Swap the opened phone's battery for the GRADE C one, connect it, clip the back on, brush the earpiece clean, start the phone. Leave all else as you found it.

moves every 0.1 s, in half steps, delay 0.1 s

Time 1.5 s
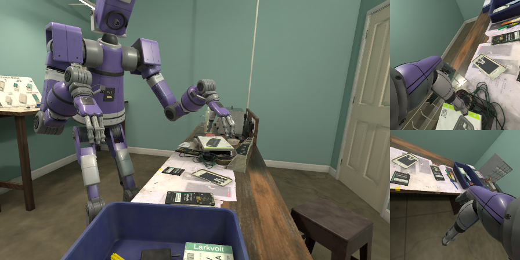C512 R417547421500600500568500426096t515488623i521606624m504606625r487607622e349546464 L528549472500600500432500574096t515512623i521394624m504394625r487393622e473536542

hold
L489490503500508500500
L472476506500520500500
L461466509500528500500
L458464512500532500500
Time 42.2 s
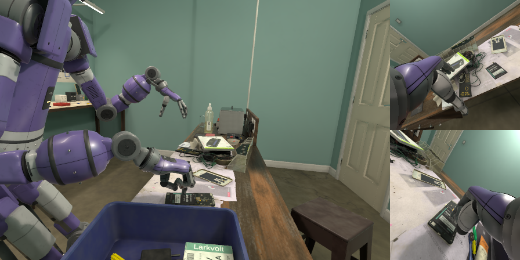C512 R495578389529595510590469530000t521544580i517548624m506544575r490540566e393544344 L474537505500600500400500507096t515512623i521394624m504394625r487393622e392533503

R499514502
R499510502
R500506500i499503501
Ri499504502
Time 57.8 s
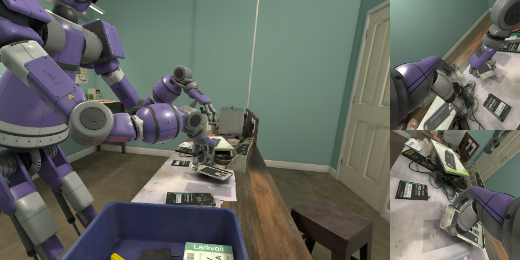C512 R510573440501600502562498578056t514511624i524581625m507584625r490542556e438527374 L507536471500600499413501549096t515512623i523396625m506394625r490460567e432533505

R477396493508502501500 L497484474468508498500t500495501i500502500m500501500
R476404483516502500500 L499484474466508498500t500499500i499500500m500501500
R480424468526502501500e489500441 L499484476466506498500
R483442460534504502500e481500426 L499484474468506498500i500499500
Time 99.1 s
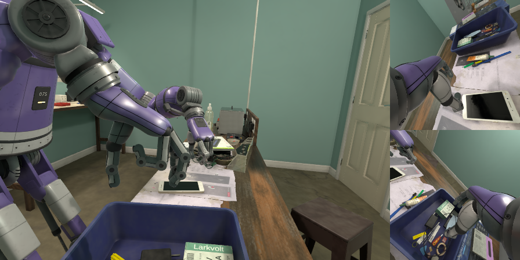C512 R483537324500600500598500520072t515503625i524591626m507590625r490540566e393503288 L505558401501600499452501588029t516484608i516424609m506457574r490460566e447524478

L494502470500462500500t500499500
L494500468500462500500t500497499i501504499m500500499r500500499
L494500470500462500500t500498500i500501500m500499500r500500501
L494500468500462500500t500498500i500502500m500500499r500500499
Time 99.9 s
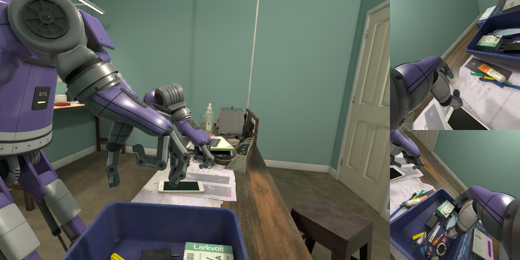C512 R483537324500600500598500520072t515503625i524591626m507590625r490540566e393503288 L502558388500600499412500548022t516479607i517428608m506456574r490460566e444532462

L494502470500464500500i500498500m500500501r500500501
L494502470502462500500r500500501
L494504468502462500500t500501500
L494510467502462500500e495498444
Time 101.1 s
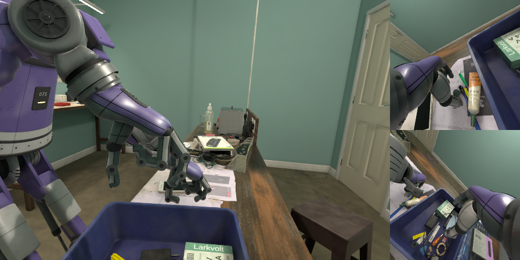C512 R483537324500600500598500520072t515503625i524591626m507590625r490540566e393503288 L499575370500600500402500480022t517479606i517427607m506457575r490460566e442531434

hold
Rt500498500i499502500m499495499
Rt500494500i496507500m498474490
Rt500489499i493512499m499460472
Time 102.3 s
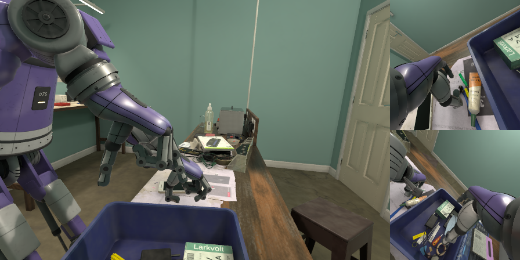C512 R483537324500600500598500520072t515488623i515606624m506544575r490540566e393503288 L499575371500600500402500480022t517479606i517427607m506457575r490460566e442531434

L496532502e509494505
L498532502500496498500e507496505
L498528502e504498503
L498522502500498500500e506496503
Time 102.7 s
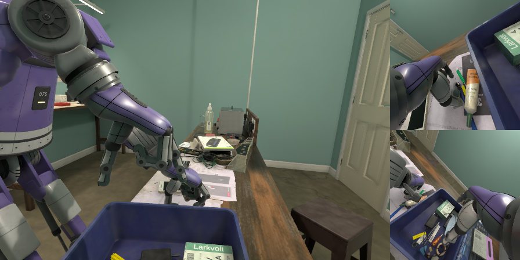C512 R483537324500600500598500520072t515488623i515606624m506543574r490540566e393503288 L498581371500600500403500477022t517479606i517427607m506457575r490460566e443530435

L500516502e506494503
L500512500e506494501
L500512500e506496501
L500508500
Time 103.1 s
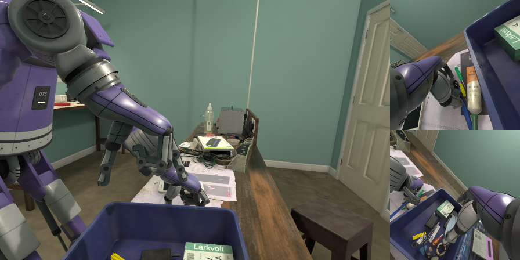C512 R483537324500600500598500520072t515488623i515606624m506543574r490540566e393503288 L498584371500600500403500477022t517479606i517427607m506457575r490460566e444529435

hold
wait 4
Lt500497500i500503500
Lt500495500i500505500
hold
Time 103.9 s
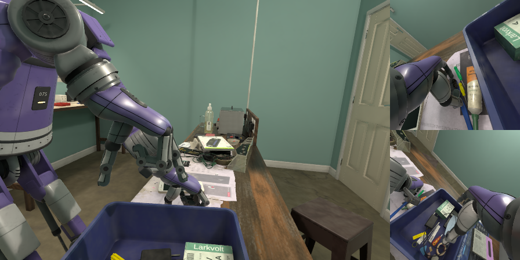C512 R483537324500600500598500520072t515488623i515606624m506543574r490540566e393503288 L498585371500600500403500477020t517478606i517429607m506457575r490460566e445529435

Lt501497500i501505500
Li501505500
Lt501499500
Lt500498500i500505500
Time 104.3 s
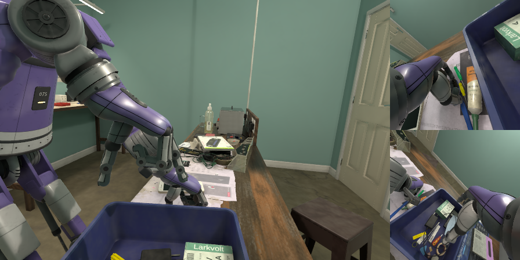C512 R483537324500600500598500520072t515488623i515606624m506543574r490540566e393503288 L498585371500600500403500477013t517474606i518434608m506457575r490460566e445529435

Lt500497500i500505500
Li500499500
Lt500499499i500502499m500500499
Lt500497498i501504497m500500497r500500497
hold
Lt500496499i501506498m500500497r500500497
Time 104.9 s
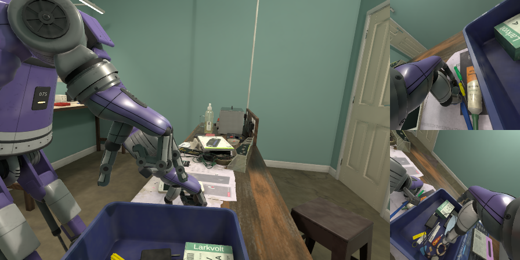C512 R483537324500600500598500520072t515488623i515606624m506543574r490540566e393503288 L498585371500600500403500477011t517472606i518436608m506457573r490460565e445529435

Lm500500497r500500497
Lm500500497
Lm500500497r500500497
hold
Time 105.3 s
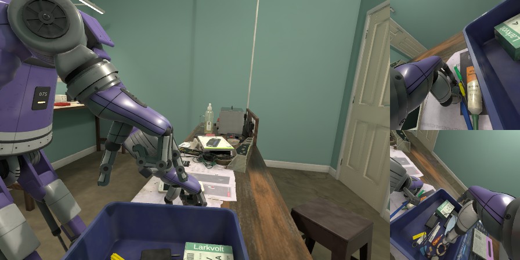C512 R483537324500600500598500520072t515488623i515606624m506543574r490540566e393503288 L498585371500600500403500477010t517471606i518436608m506457569r490460561e445529435

Lm500500497r500499497
L498502502
L493500509m500500497r500499498
L486500518
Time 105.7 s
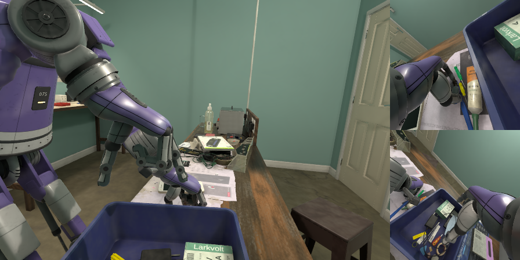C512 R483537324500600500598500520072t515488623i515606624m506543574r490540566e393503288 L498585371500600500403500477010t517471607i518436608m506457566r490459558e445529436

L483498522m500499498r500499498
L483494524
L483480524
L479464525
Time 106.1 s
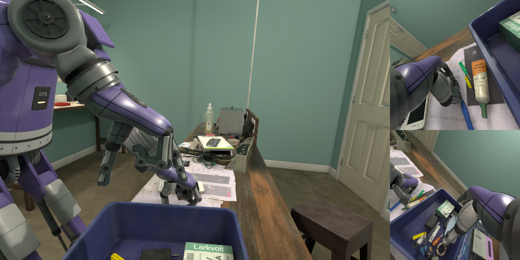C512 R483537324500600500598500520072t515488623i515606624m506543574r490540566e393503288 L494583376500600500403500477010t517471607i518436608m506456564r490458556e444531441

L475448525
L471434526e508496531
L469418526e514490529
L472416522e514490518
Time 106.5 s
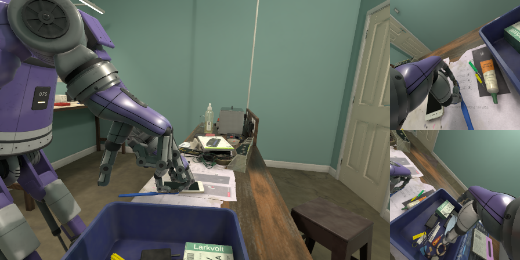C512 R483537324500600500598500520072t515488623i515606624m506543574r490540566e393503288 L489571382501600500403501477010t517471607i518436608m506456564r490458556e444532448

L483448512e509494507
hold
L500498500
hold
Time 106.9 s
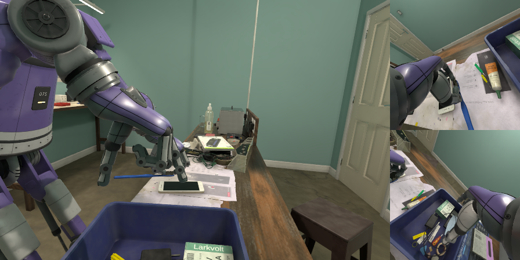C512 R483537324500600500598500520072t515488623i515606624m506543574r490540566e393503288 L486562384500600500403500477010t517471607i518436608m506456564r490458556e446530451

hold
hold
R502496514516498496500t500509502i500492502 L504488501487496508500
R505490526529498492500t500514502i500486502 L509476505475492513500
R506488530535498492500t501516499i500483498 L509472507472490516500
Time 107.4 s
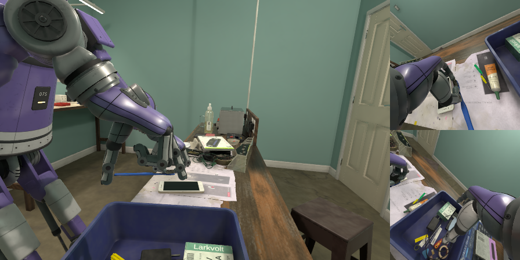C512 R484536326502600507598496520066t515492624i515602625m506543574r490540566e392503288 L486560384497600494403495475010t517471607i518436608m506456564r490458556e446531451

R506488532537496491500t500513494i500488494 L509472507472488516500e503496526
R506490532537496491500t500511487i500489486 L509472507472488516500e510490531
R506490532535496492500t501510485i501489485 L509472507469490514500e505494528
R506490532537498491500t501510488i501489489 L507472507470490516500
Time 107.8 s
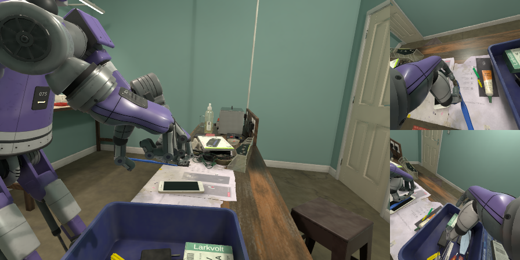C512 R485533333508594534597485520037t515511616i515582616m506543574r490540566e389505288 L488554385487595472407479470010t517471607i518436608m506456564r490458556e446530456

R506490532537498491500t501512493i501490495 L507474507472490516500
R506490532535496492500t501510497i501491499 L507474505472490516500
R506492532537496491500t501505499i501495500 L507474505470488516500
R506492532537498491500t501502500i501495500 L507474507472488516500
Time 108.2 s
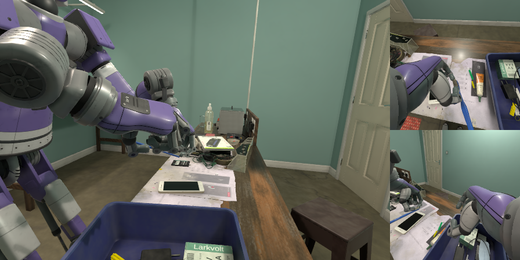C512 R487531341512581557595474517018t517523606i517570608m506543574r490540566e387511291 L489548385479585451413462470010t517471607i518436608m506456564r490458556e444531460

R506492533537498491500t500499500 L507474507472490516500
R506492533535498492500t499500500 L507476505471490514500
R506492533535496490500t500503500 L507476505469488514500
R506494533537496489500 L507474505470488516500
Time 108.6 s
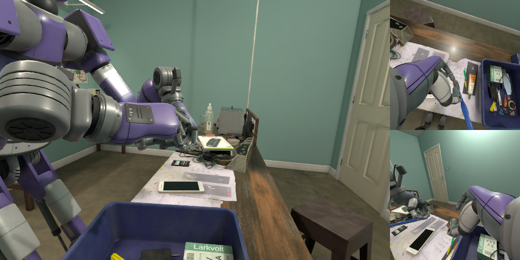C512 R488528349516562577593464510016t517524606i518566608m506543574r490540566e386520298 L490542386476570433420446473010t517471607i518436608m506456564r490458556e441533462

R506494533537498491500t500502499i500498499 L507476505472490516500e489506507
R506494535537498491500t500501500i499500500 L506476503470490516500
R508492533535496492500t500501499i500498499 L507476505472490516500
R508494535535496492500t500501500i500501500 L507476505470490516500
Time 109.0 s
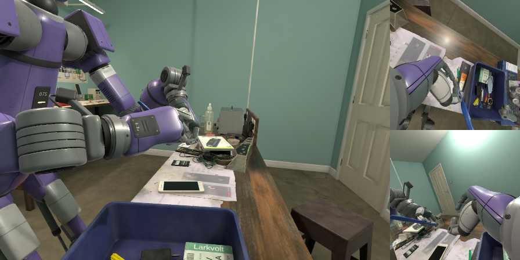C512 R490526357517538591590456501013t517527606i517565607m506543574r490540566e387531309 L491536386474550417429432480010t517471607i518436608m506456564r490458556e438535463

R509492537535496492500 L506478503470490516500
R507494543537496491500 L504476503470488516500
R508494547535498492500 L504476503471488514500
R509496557528498495500 L504476503471490514500e485508506
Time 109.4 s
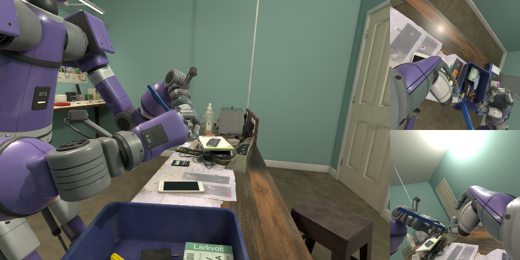C512 R491523365516511598587451491012t517528606i518566607m506543574r490540566e390539323 L493530387477528407439421491010t517471607i518436608m506456564r490458556e434538462

R510498567516498496500 L504478503472490516500e490502517
R513498569508500499500 L506476503472490516500e487506510
R510500563 L504478503471490514500
R505500540500500500500 L502486502483494508500
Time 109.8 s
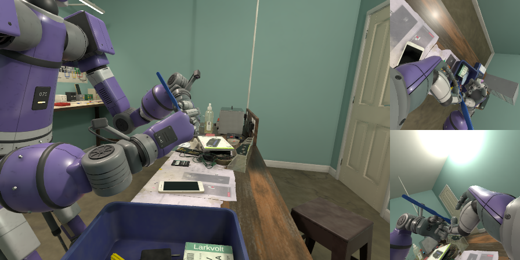C512 R494522379516500599586450486012t517528606i518566607m506543574r490540566e393544335 L494524387482505402448414505010t517471607i518436608m506456564r490458556e432539464

L500494500494498503500
hold
hold
R501500508
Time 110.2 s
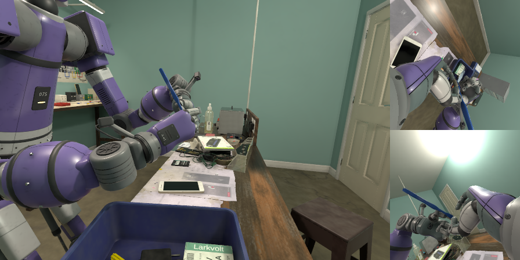C512 R494522383516500599586450487012t517528606i518566607m506543574r490540566e394545338 L494523387484500401451413508010t517471607i518436608m506456564r490458556e430540463

R502500518
R505500524
R505500524
R503500524
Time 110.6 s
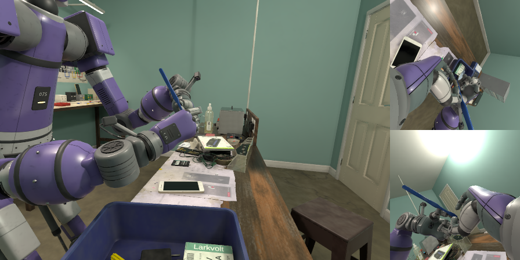C512 R495522386516500599586450487012t517528606i518566607m506543574r490540566e394545339 L494523387484500401451413508010t517471607i518436608m506456564r490458556e430540463

R503500522
R502500514
hold
hold
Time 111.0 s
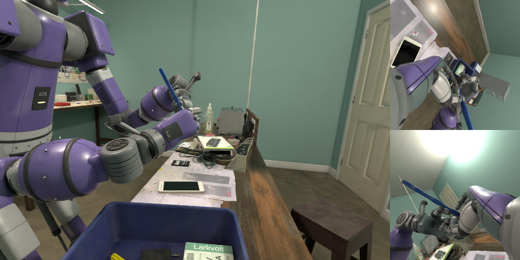C512 R495522390516500599586450487012t517528606i518566607m506543574r490540566e395545341 L494523387484500401451413508010t517471607i518436608m506456564r490458556e430540463

hold
Rt500505500i500496500
hold
Ri500496500
Ri501495500
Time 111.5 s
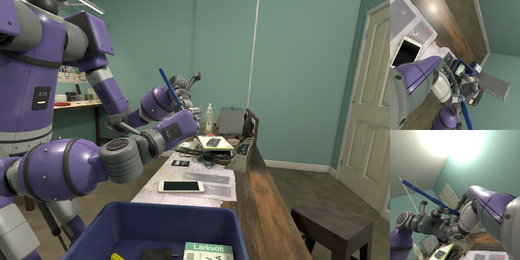C512 R495522390516500599586450487007t517532606i518563607m506543574r490540566e395545341 L494523387484500401451413508010t517471607i518436608m506456564r490458556e430540463

hold
Rt501501500i501495500
Rt501502500i500501500
Rt500503500
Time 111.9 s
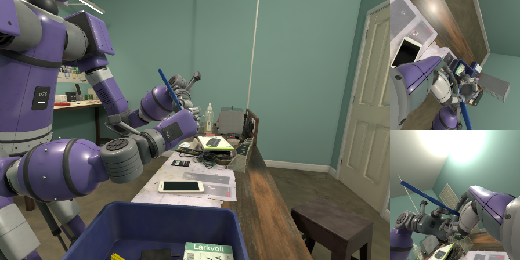C512 R495522390516500599586450486003t517533606i519559608m506543574r490540566e395545341 L494523387484500401451413508010t517471607i518436608m506456564r490458556e430540463

Rt500503500
Rt500503500
Rt500503500
hold
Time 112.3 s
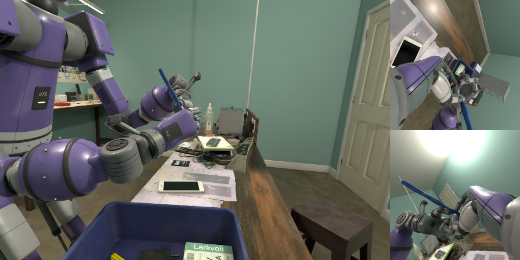C512 R495522390516500599586450487001t518536606i518561608m506543574r490540566e395545341 L494523387484500401451413508010t517471607i518436608m506456564r490458556e430540463

Rt500500499i500497499
Rt501502497i501494497m500500497r500500497
Rt501505496i501492496
Ri501494497m500500497r500500497
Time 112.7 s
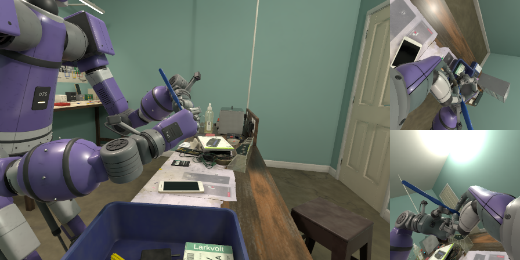C512 R495522390516500599586450486000t518537605i519560607m506543573r490540565e395545341 L494523387484500401451413508010t517471607i518436608m506456564r490458556e430540463

Ri501494497m500500497r500500497
Rt500506498m500500497r500500497
Rm500500497
Ri501493497m500500497r500500497
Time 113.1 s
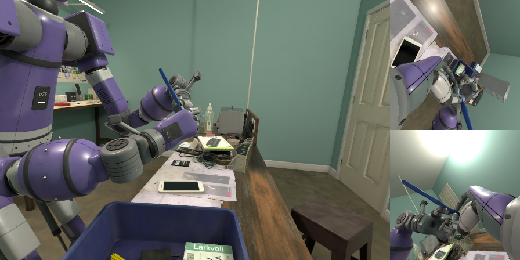C512 R495522390516500599586450487000t518537605i518560607m506543569r490540561e395545341 L494523387484500401451413508010t517471607i518436608m506456564r490458556e430540463

hold
Rm500500497r500501497 Lt500498499i501503499
Lt500501500i500501500
Rm500500497 Li500499500
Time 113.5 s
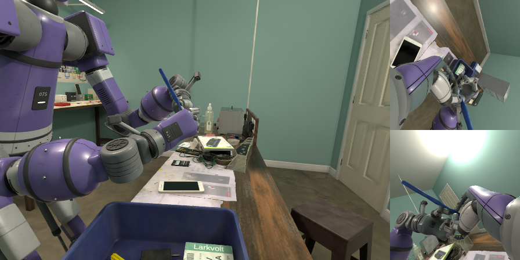C512 R495522390516500599586450486000t517537605i518560608m506544566r490541558e395545341 L494523387484500401451413508010t517471607i518436608m506456564r490458556e430540463

Rm500501498r500501499 Lt500502500i500498500
Lt500502500i500498500
Lt500503500i500497499
Rm500501499r500501499 Lt499507500i499493499m500501504r500501504
Lm500500506r500501505
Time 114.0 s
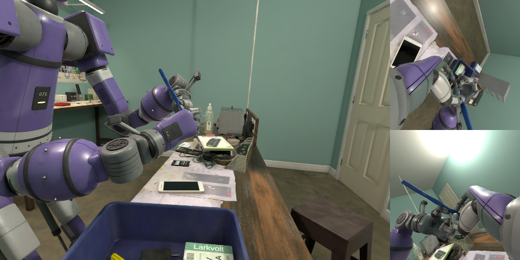C512 R495522390516500599586450487000t517537605i518559608m506544563r490542556e395545341 L494523387484500401451413508015t517474607i518433608m506456564r490458556e430540463

Lm500500506r500501505
Lt500501500m500500506r500501506
Lm500500505r500501505
Lr500501504
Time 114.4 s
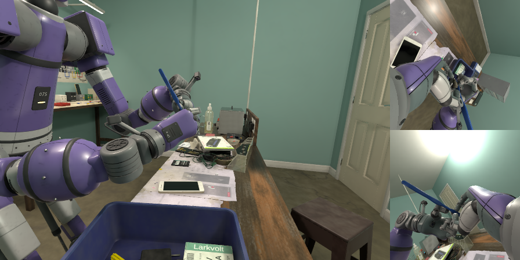C512 R495522390516500599586450487000t517537605i518559608m506545562r490543556e395545341 L494523387484500401451413508023t516480607i517427608m506456571r490459563e430540463

Lm500500502
Lr500500501
hold
R500500498 L505500522t499506501i499494500
R499500492 L510500563t498511509i498489508
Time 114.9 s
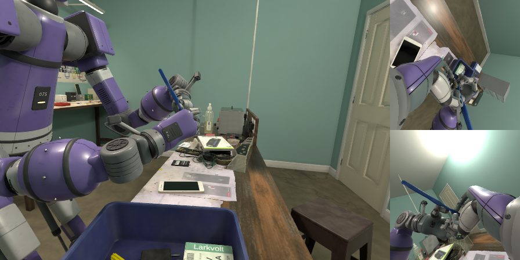C512 R495522390516500599586450487000t517537605i518559608m506545562r490543556e395545341 L494522387484500401451413508023t517480607i517427608m506456574r490460566e430540463

R498500486 L514504583501506494500t499514515i499484517
R496500484498500500500 L514508567504514483500t501516515i500484516
R494504487492500501500e493494475 L513512543505522477500t500515509i500489509
R489510493486502504500e490492465 L509514525507524475500i500492502
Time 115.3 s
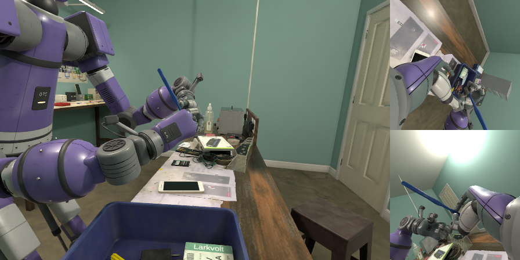C512 R495522387516502599586450487000t517537605i518559608m506545562r490543556e395545340 L497524402478503403445417510051t516497623i515407624m506456574r490460566e430538471

R488514501480502504500 L508514513507524473500t500505501
R487514506478502505500 L507512509507526473500t499502500
R487514506478500505500 L507512505507524473500
R487514506478500505500 L506514503507524473500
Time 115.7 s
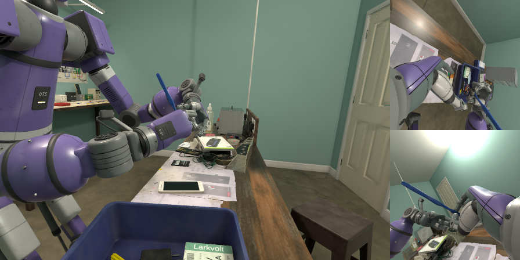C512 R492526387517516597587451493000t517537605i518559608m506545562r490543556e392543332 L498527405461514409432429518061t515505624i515401625m506456574r490460566e433535475

R489514505478502505500 L506514501507524475500
R489514505478502505500 L506512503507524475500
R487514506478500505500 L504512501507526473500
R487514506478500505500 L504512501507526473500
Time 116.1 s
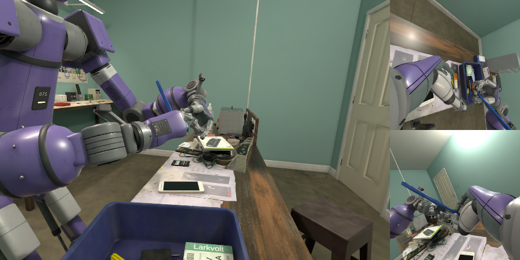C512 R490529388517532593589454500000t517537605i518559608m506545562r490543556e391540324 L499530406450527418424442528061t515505624i515401625m506456574r490460566e437533475

R489514505478502505500 L504514501507524473500
R489512507478502505500 L504512501507524473500
R487514508478500505500 L504512500507524475500
R487514508478500505500t501505498i502492495r500501500 L504512500507524475500
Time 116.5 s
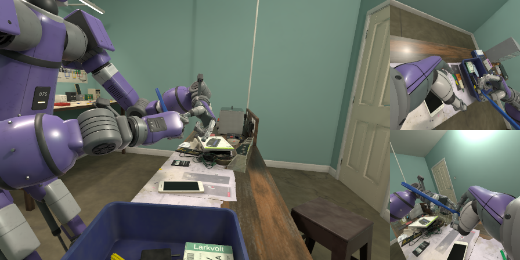C512 R487533390516547587590458506000t517537605i518559608m506545562r490543556e391536317 L499534406442541430420456541061t515505624i515401625m506456574r490460566e441530475

R489514507478502505500 L504514501505524473500
R489514507478502505500 L502512502505524473500
R487516508476500505500 L502512500507524473500
R489514505478500505500 L502512500507524473500
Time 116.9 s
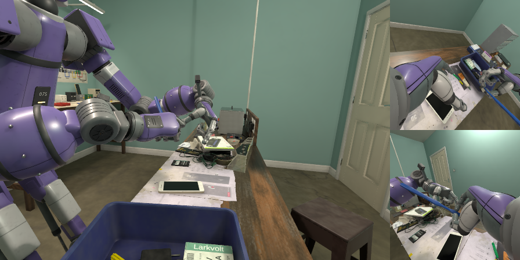C512 R484537391515561578592462512000t518537606i519559607m506545562r490543556e391535316 L500537407440555442421470553061t515505624i515401625m506456574r490460566e444528475

R489514507478502505500 L504512500507524473500
R489514507478502505500 L502512500507524475500
R487514508478502505500 L502512500507526473500
R489514507478500505500 L502512500507524473500
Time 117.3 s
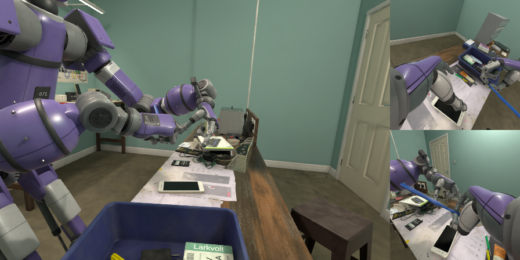C512 R482540392513573567593468516000t518537606i519559607m506545562r490543556e392537318 L500540408443570456427482566061t515505624i515401625m506456574r490460566e446526474

R489516507478500505500 L500514500507524475500
R489514507478502505500 L500514500507524475500
R487518510476502505500 L500514500507526473500
R489518511478500505500 L500512502505524473500
